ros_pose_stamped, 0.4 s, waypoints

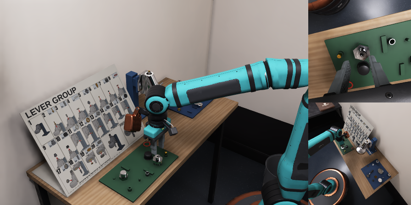R 382 401 83, 0 0 -100, -34 94 0, 36. Base. Camera -399 919 906, 70 -45 -55, -55 -84 -1
pose: {position: {x: 0.3822, y: 0.4011, z: 0.0830}, orientation: {x: 0.174, y: -0.985, z: 0.002, w: 0.000}}
gripper: {position: 0.0358}
base: {forward: 0.0000, left: 0.0000, turn_left: 0.000}

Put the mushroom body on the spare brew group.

pose: {position: {x: 0.3774, y: 0.4048, z: 0.0476}, orientation: {x: 0.175, y: -0.985, z: -0.002, w: 0.002}}
base: {forward: -0.0001, left: 0.0000, turn_left: 0.000}
